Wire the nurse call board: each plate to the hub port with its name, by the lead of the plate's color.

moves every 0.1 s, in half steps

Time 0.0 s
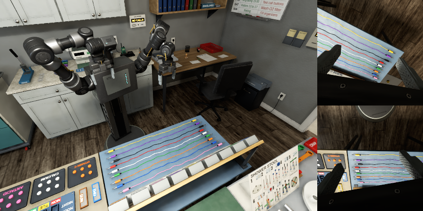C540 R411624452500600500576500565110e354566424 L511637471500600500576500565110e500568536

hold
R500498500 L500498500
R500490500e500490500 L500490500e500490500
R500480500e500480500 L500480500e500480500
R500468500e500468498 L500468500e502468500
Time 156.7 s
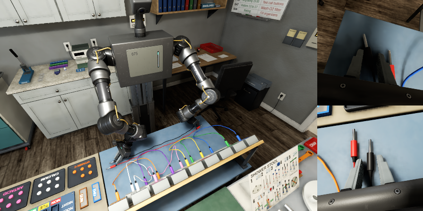C540 R424737379446577465445500584027e439638373 L578737468557577531548500412027e578641435

hold
R500500500500500500473 L500498500500500500473
hold
hold
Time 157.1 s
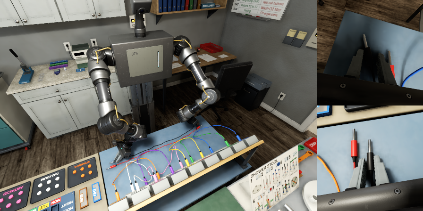C540 R424737379446577465445500584014e439638373 L578737468556577531548500412027e578641435

hold
hold
hold
R500498502 L498498500500502502500
R504484502504496496500 L496484498502506506500
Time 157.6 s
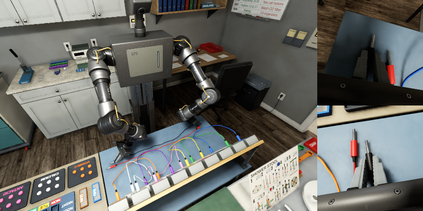C540 R424737379446577465445500584012e439638373 L578737468556577531548500412012e578641435

R506470504510490490500 L494468496502510514500
R510466502516486484500 L494462492502514522500
R510468504520482480500 L492464488503518528500
R518470504522482478500 L490464482503522532500
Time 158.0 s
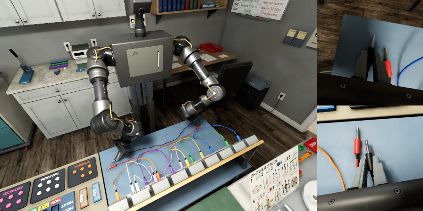C540 R426732380457584468438498579012e433630367 L577731467549583527539507408013e586633434

R524470505521482476500 L487464476503522534500
R530470507519480474500 L487462470501522534500
R532470509519480474500e427458474 L487462468501520534500
R536470509519480474500e414468482 L485460464499520534500e575446554
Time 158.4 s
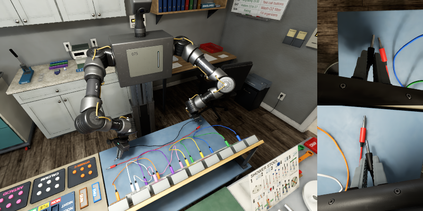C540 R431726381476594476428500570012e420621360 L574723462532592522522515404013e598621438

R538470509517480474500e402480490 L483460462497520534500e578456572
R540468509515480474500e402486498 L483460460493520534500e572462580
R542466511515480472500 L485458456491520534500e562456573
R546466511513478472500 L485456452487520532500
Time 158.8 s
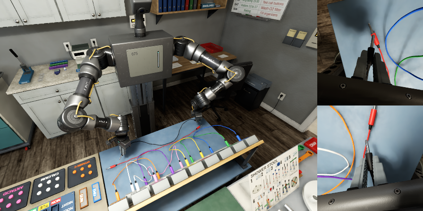C540 R440719383498599486419507558012e400616359 L571714452510598514503514401013e614610455

R550466509511478472500 L483456450485520530500
R554464509509478472500 L483454444483520530500
R558460511509476472500 L485452442481520528500
R564460511505474472500 L489452438477520525500
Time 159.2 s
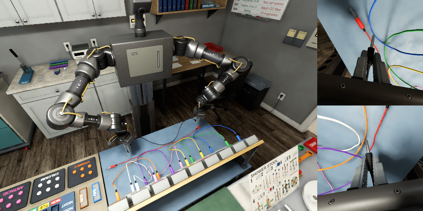C540 R450712385516598493414517547012e392613359 L568706443494600503490503401013e619604463

R570462510501474474500 L489454436474520521500
R578462506497472474500 L491456432470522517500
R584464504494472478500e520498494 L492456428468522515500
R590470500490470482500e544496489 L496458426468522511500
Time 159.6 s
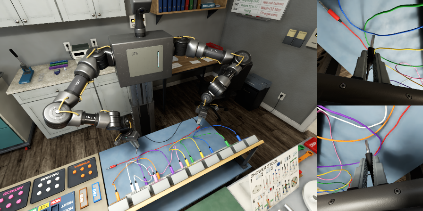C540 R464705386533594496410533530012e392612359 L566697430482597486476482404013e623600471

R598474496486470484500e562496487 L500460426468520507500
R602480488482470488500 L502462426468520503500
R602488482480470492500 L504464422466522501500e504488510
R599496474480470496500 L504464418468522499500e502492502
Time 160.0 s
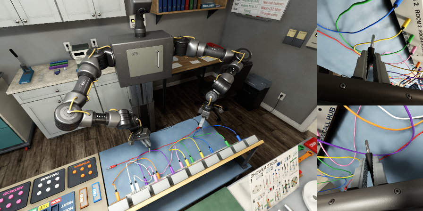C540 R484701385541591494409542507012e406612357 L566690415476592469464462415013e624598475

R599504462480470500500 L506464414468524497500e500494496
R591514444480474502500 L508466408470524495500
R579524432482476502500 L512472400470524493500
R560534421486480502500 L520488396474520495500
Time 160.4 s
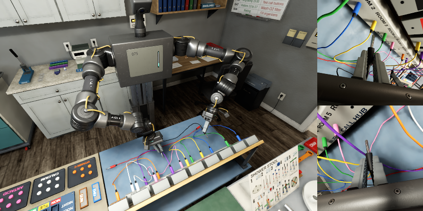C540 R502703375542590490410541485012e422612357 L568683397472585455450447432013e624597472

R546540417490484502500 L528506397478516494500
R532536427494492502500 L528518417486510496500
R523526449 L523520443e487510468
R511512476498500500500 L513514474e492502478
